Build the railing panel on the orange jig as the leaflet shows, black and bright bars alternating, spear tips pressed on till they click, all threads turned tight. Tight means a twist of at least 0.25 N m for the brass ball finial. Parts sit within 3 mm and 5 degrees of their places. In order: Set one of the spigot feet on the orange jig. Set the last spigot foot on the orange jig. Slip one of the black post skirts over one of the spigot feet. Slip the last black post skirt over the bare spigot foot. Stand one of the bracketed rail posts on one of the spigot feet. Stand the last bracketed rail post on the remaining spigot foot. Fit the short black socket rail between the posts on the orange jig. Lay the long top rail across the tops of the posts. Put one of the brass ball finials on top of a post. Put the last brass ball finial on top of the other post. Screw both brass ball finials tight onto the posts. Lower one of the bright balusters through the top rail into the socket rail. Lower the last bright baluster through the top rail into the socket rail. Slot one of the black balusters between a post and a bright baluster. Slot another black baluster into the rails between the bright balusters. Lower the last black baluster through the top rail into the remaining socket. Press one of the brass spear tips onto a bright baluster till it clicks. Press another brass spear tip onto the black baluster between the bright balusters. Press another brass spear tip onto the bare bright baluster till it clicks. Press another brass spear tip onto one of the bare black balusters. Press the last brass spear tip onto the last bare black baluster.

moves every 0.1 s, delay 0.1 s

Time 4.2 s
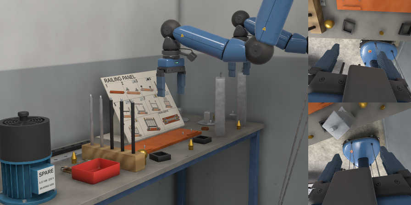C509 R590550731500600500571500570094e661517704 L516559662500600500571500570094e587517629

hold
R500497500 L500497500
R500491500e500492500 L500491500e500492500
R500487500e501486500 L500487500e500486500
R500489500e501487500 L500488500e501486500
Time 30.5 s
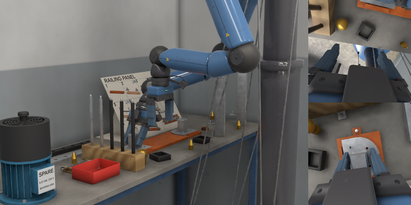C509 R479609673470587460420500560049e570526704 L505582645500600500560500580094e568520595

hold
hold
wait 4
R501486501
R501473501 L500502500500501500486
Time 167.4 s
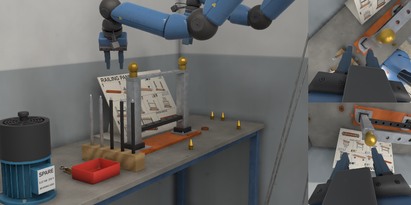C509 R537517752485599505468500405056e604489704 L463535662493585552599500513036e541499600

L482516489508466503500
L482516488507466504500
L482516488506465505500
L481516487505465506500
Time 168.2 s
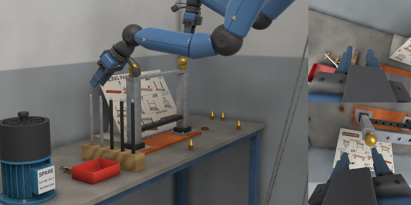C509 R537517752485599505468500405056e605489704 L447549651437572530543499590036e555507597

hold
hold
hold
L497509501
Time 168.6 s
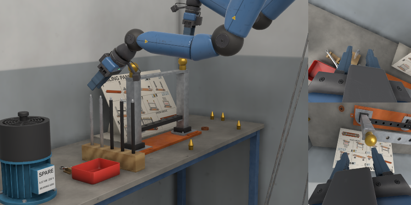C509 R537517752485599505468500405056e605489704 L446549651434570526537500593036e556508597

L492517503
L491518503
L492516503500500499464
L494513502
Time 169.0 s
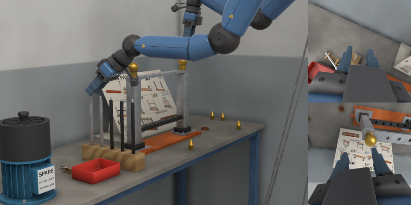C509 R537517752485599505468500405056e605489704 L443556652434571526537500593036e551505599

L496508501
L499504500
hold
hold
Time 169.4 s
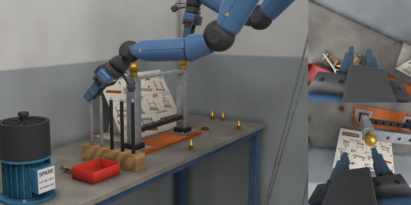C509 R537517752485599505468500405056e605489704 L442560652435571526537499593015e550504600

hold
hold
hold
R495484505502503506500 L500486500
R490468511504505513500 L500472500
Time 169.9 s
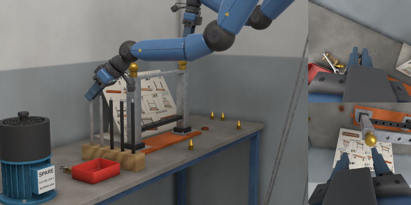C509 R537517752485599505468500405056e605489704 L442560652435571526537499593011e550504600

R490463512505505514500 L500463500500500501500
R492468510505505512500 L501462500
R495481506503503508500 L503462503
R498494502 L505463507500501501500
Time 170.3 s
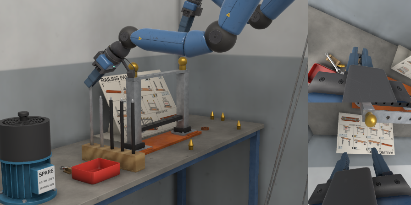C509 R532502757466593515460500408056e605489705 L442544652435571526537500593011e551505600

L511462516500503502500
L518461524501505502500
L523461528501506502500
L525461530501507502500
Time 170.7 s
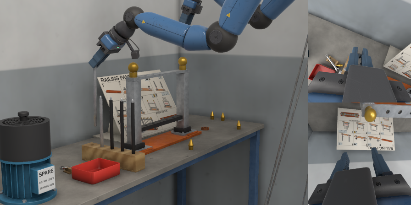C509 R531501757465593515460500408056e605489705 L448527660435570530542500591011e553505602

L526462531501507503500
R501499500 L527463531502507503500
L528464530502507502500
L529465530501508502500
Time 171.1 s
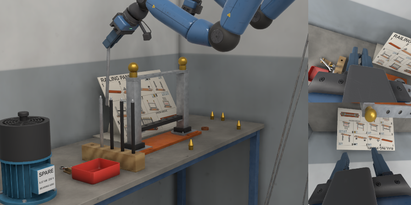C509 R532501757465592515460500408056e605489705 L460510674436567538551500586011e555504607

L530466530501508502500
L532466530502508502500
L534468530502509501500
L535470529501509501500
